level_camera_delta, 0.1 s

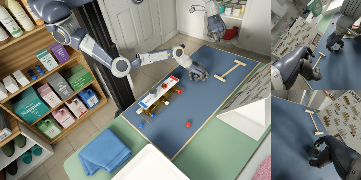R 206 751 734, 0 100 0, 98 0 -22, 53, tips 15 13 125, 24 81 125, 6 81 126, -10 40 66, -21 39 60. L 304 591 836, 0 100 0, -11 0 99, 25, tips 16 -19 107, 16 -74 108, 6 -44 74, -10 -40 66, -21 -39 59. Base. Camera 780, -16 71 68, 98 22 0

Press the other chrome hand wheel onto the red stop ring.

R500499500500500500501t500500500i500499500m500501500r500500499l500500500 L500500500500500500501t500500500i500500500m500500500r500500500l500500500 B500500500
